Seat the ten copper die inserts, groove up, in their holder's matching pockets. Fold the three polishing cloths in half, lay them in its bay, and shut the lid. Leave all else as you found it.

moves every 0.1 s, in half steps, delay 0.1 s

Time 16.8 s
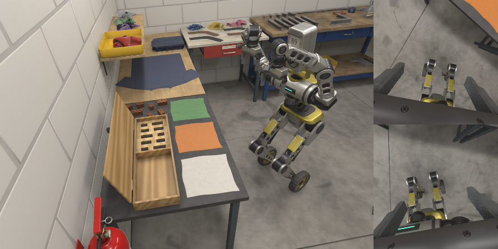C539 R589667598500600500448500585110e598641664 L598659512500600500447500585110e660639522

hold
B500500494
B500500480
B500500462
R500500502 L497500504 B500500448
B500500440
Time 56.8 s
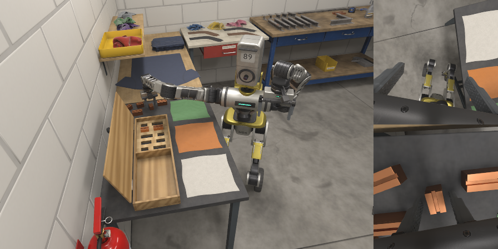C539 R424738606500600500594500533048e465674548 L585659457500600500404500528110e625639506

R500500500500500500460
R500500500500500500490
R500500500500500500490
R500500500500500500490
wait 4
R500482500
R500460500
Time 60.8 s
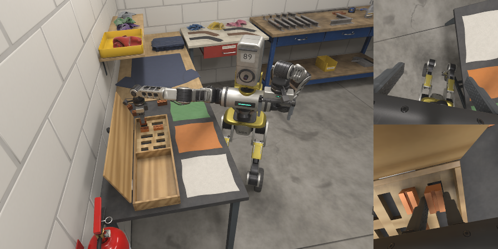C539 R420728550500600500485500599028e487668524 L585659457500600500404500528110e625639506

R500498500
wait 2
R500502500
R502504500500498502500
R502506502
R502506502
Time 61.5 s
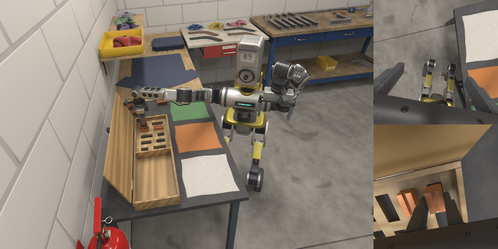C539 R420729550500600500484500599028e487668524 L585659457500600500404500528110e625639506

R500506502
R500506500
R500504500
R502504500
R502506500
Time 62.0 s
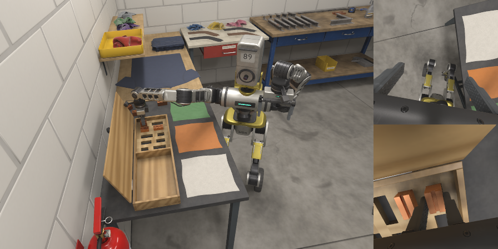C539 R420731550499600500484500599028e487669524 L585659457500600500404500528110e625639506

R500506500
R500506500
R500506500
R500506500
R500506500
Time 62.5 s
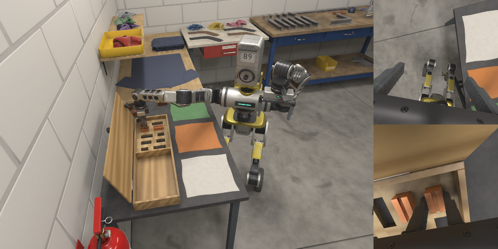C539 R420734550499600500484500599028e487670523 L585659457500600500404500528110e625639506

hold
hold
hold
R500498500
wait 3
R500500500500500500510
R500500500500500500508
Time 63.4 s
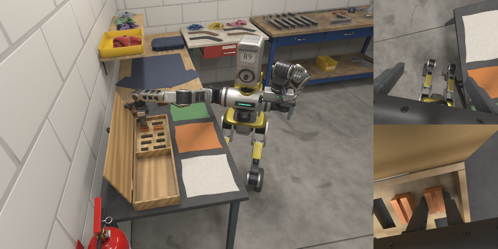C539 R420734550500600500484500599031e487670523 L585659457500600500404500528110e625639506

hold
hold
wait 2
R500486500
R500468500500500500510
R501448504
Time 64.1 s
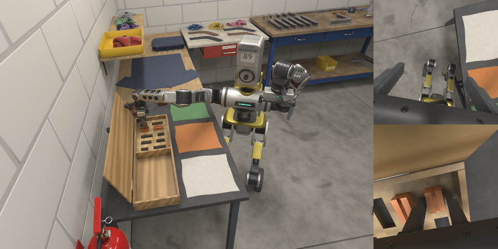C539 R420732550500600500484500599039e487669524 L585659457500600500404500528110e625639506

R506440513
R513456539500498500500
R521480563e500472520
R524496578500498500500
R526500580500498500500
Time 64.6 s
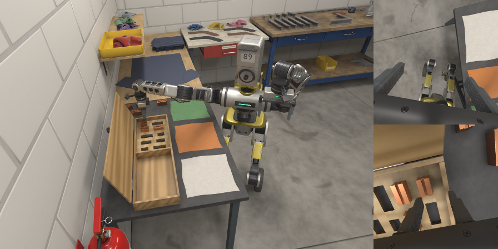C539 R423722560499600500483500599046e488662528 L585659457500600500404500528110e625639506

R528500580500498498500
R528500580500498498500
R525500582500498500500e486478532
R526500580500498500500e485478534
R528500580502496500500e483482536
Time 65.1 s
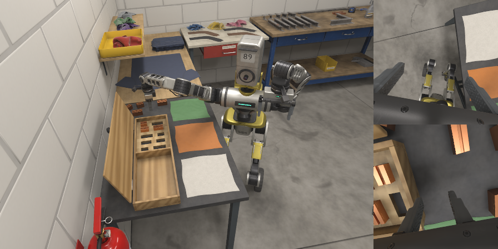C539 R430722580500600499481501598046e485658534 L585659457500600500404500529110e625639506

R528500580e483484537
R526500580e482484541
R526500580500498498500
R527500582
R526502580502498500500
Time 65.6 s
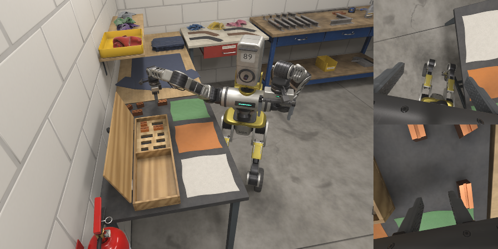C539 R438722604500600500479501598046e479653548 L585659457500600500404500528110e625639506

R524512570502498500500
R518526554500498500500
R510550532e482504529
R502570511e483512517
R500564500e484514509
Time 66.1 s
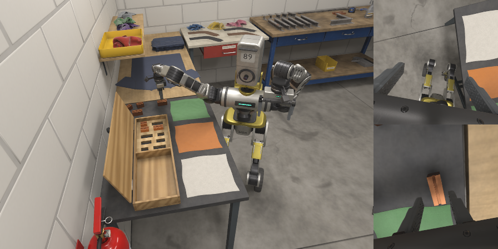C539 R443728618500600499477501597046e475653556 L585659457500600500404500528110e625639506

R500546500e487512506
R500522500e493504503
hold
hold
hold
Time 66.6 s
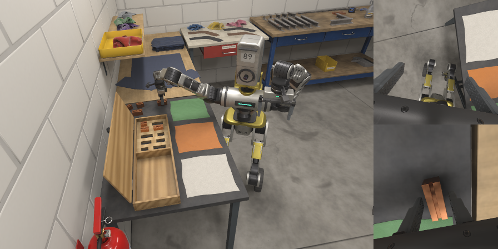C539 R443738618500600500477500597046e472655558 L585659457500600500404500529110e625639506

R498500500500500500460
R500500500500500500460
R500500500500500500460
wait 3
R500482498
R500460498
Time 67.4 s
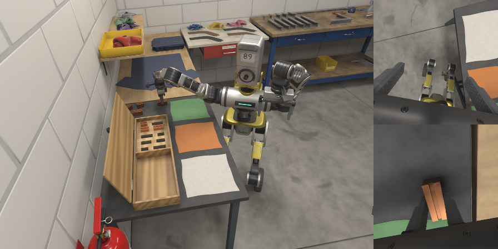C539 R443738618500600500477500597028e472655558 L585659457500600500404500528110e625639506

R500430500
R500412500
R497418485
R494440466e528486473
R491468441e528496458
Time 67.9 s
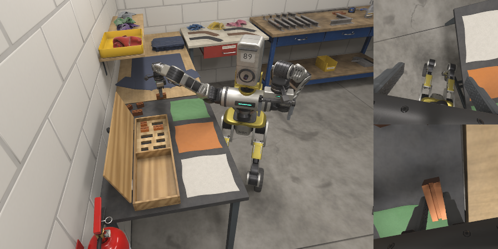C539 R443722616500600500477500597028e476652554 L585659457500600500404500528110e625639506

R488486421500502500500e529506444
R488496412e530512438
R486498410500502500500e531514443
R486498412500502500500e530514447
R486496410e532516451
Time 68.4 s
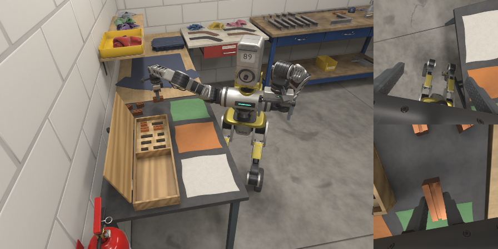C539 R439718596500600500479500598028e484654540 L585659457500600500404500528110e625639506

R488496410500502500500e531518455
R486496412e530518459
R486496412498502500500
R486496412
R488496412500502500500
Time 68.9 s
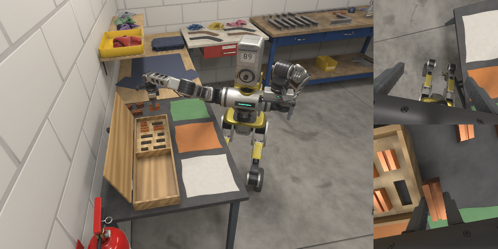C539 R435718572500600500481500598028e492659528 L585659457500600500404500529110e625639506

R488496412
R486496412500502502500e523516476
R486496412e520512481
R488496412500502500500e514516482
R488496412500504500500e509518485
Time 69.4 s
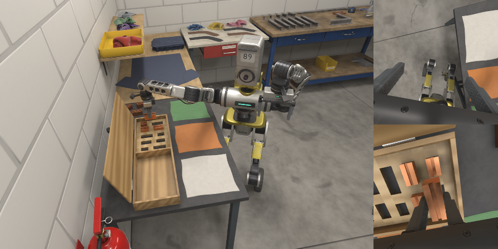C539 R431718548500600500482500598028e498664520 L585659457500600500404500529110e625639506

R486496412e506516489
R488498414e502516490
R490518433e498520489
R494538456498502500500
R496544479
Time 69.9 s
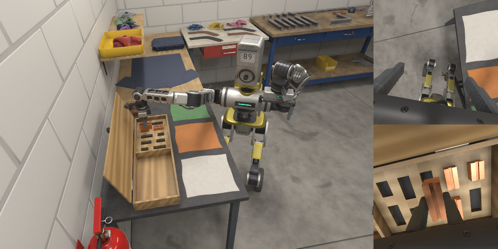C539 R428720525500600501484499599028e499670516 L585659457500600500404500529110e625639506

R499538494
R502522502
hold
hold
hold
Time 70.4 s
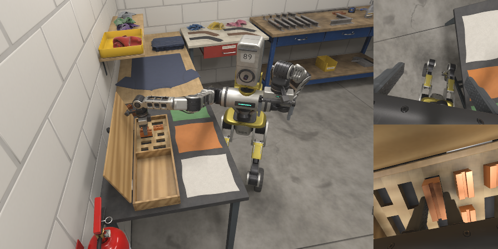C539 R427728523500600500485500599028e499674514 L585659457500600500404500528110e625639506

hold
hold
R500494500
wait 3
R502498500
R502502500
R502504500
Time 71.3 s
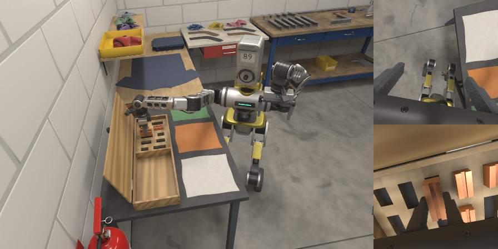C539 R427729523500600500485500599028e499675514 L585659457500600500404500528110e625639506

R500506500500498502500
R500504500
R500504500
R500502500
R500502500
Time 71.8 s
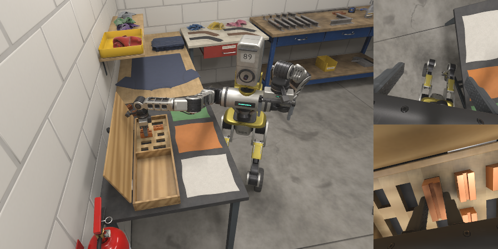C539 R427731523500600500484500599028e499675513 L585659457500600500404500528110e625639506

R502504502
R502504502
R502504500
R500506500
R500506500
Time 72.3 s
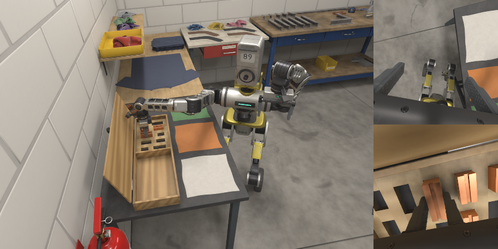C539 R427733523500600500484500599028e499676513 L585659457500600500404500528110e625639506

R500504500
R500502500
hold
hold
R500496500
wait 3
R500500500500500500510
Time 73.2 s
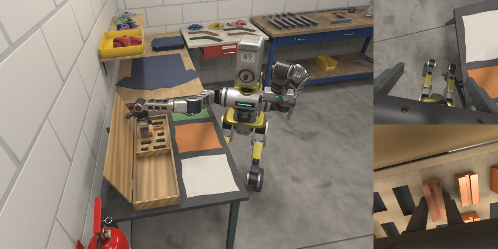C539 R427734523500600500484500599028e499677513 L585659457500600500404500528110e625639506

R500500500500500500508
hold
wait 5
R500502500
hold
hold
